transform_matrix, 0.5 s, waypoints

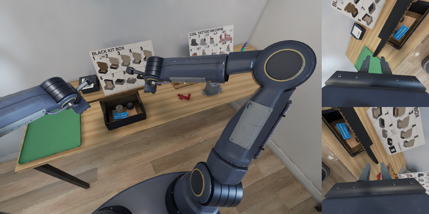R 537 -153 286, 60 -3 -80, 72 -40 56, 30. L 537 152 284, 60 4 -80, -72 -40 -57, 30. Base. Camera 44 -27 746, 58 -22 -78, -36 -93 0
right matrix: 0.340 0.724 0.600 0.537 0.915 -0.402 -0.034 -0.153 0.216 0.561 -0.799 0.286; gripper: 0.030
left matrix: 0.340 -0.723 0.602 0.537 -0.917 -0.398 0.041 0.152 0.210 -0.565 -0.798 0.284; gripper: 0.030
base: 0.000 0.000 0.000

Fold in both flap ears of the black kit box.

right matrix: 0.264 0.790 0.553 0.553 0.961 -0.263 -0.083 -0.152 0.080 0.554 -0.829 0.293
left matrix: 0.264 -0.790 0.553 0.554 -0.962 -0.257 0.093 0.151 0.069 -0.557 -0.828 0.291
